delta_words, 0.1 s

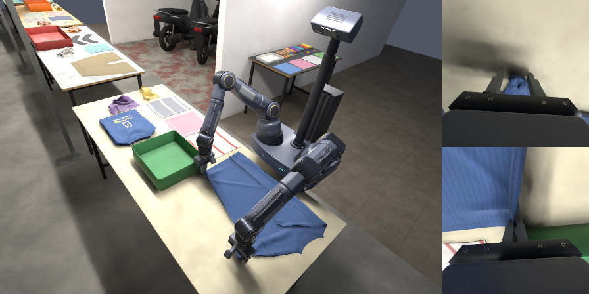R -23 1000 970, 0 100 0, -77 0 -64, 5. L 155 1023 488, 0 100 0, -64 0 77, 52. Base. Camera 1045, 5 64 76, 100 -8 0

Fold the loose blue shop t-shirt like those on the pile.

R right 0 close 1 L right 1 down 7 tipaway 0 B500500500
